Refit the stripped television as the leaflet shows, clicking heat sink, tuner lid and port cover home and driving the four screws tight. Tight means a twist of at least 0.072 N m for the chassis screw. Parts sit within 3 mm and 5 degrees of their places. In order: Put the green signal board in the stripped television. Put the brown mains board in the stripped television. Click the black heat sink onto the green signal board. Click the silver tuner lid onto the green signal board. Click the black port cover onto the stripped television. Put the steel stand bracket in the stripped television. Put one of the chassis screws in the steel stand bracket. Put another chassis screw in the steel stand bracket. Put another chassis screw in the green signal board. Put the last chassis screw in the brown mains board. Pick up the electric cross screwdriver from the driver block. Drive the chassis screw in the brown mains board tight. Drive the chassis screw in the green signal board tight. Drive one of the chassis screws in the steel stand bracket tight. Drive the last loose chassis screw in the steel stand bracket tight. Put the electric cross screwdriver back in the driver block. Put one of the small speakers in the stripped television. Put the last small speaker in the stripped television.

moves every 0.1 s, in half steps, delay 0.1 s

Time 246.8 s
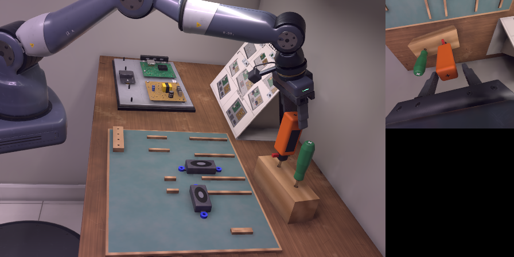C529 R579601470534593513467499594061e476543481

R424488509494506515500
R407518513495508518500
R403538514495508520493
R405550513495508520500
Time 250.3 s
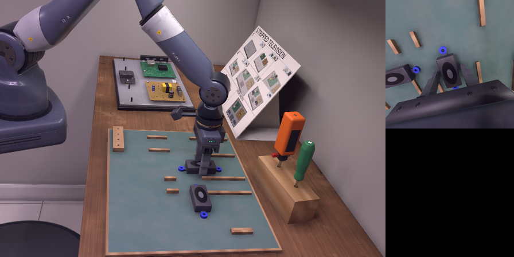C529 R528653476500600501482499598053e470534486

R500500500500500500460
R498500500500500500460
hold
hold
R498486502
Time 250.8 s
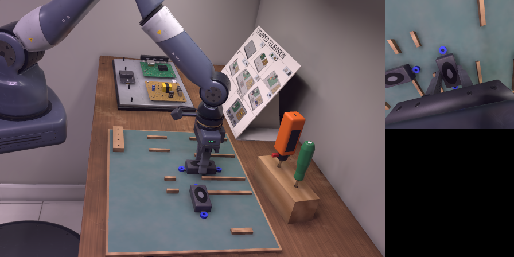C529 R528653476499600501482499598039e470534486

R498470502
R495446509500504500500
R485430522500510500500
R464438555500524500500
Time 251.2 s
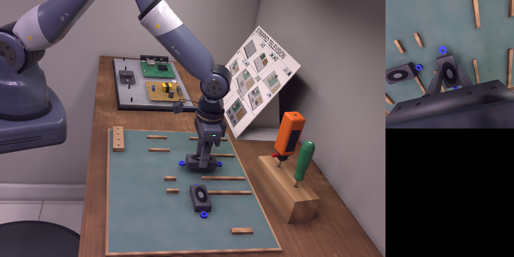C529 R527644478499600501485499599039e464527488

R445462587500538500500
R434482608500546500500
R431492611500550500500
R429496611502550500500
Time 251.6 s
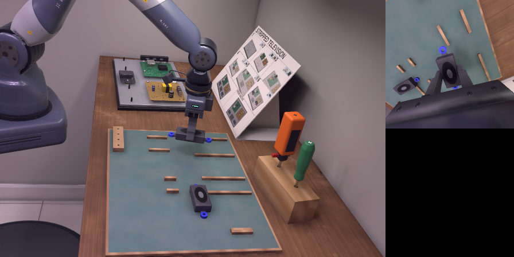C529 R515637497500600500514500599039e454518499

R429498611502550500500
R429498611502552500500
R429498615502552500500
R429498615502552500500
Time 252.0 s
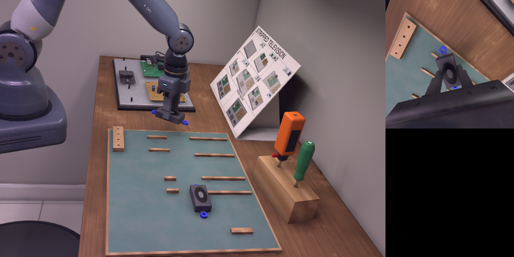C529 R499637522500600500551500586039e445513510

R428498617502552500500
R429498613502550500500
R431498611502550500500
R429500615502552502500
